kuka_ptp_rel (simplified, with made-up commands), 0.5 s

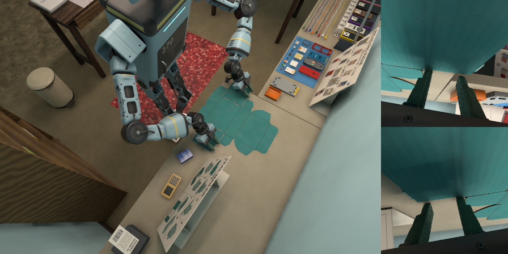R joints 62 49 -90 104 12 -61 83, 497 -266 18, 66 -8 -75, 5 100 -6, 38. L joints 80 28 -113 97 17 -63 98, 516 135 19, 67 2 -74, 5 100 7, 38. Torso joints 505. Base. Camera 598 -638 1120, -23 33 -92, 86 52 -3

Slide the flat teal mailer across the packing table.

R: PTP_REL {A1 0.77, A2 1.51, A3 0.73, A4 6.16, A5 1.75, A6 -4.84, A7 -0.28}
R: GRIP(38.1)
L: PTP_REL {A1 1.39, A2 3.39, A3 -0.08, A4 6.77, A5 -0.27, A6 -2.91, A7 0.35}
L: GRIP(38.2)
